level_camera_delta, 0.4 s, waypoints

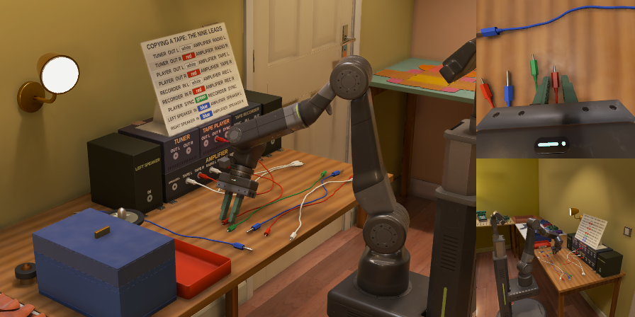R -35 921 1955, -29 86 -41, -81 0 59, 21. Base. Camera 1738, 0 35 94, 100 1 0

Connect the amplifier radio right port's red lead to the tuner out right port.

R500498500500500500479
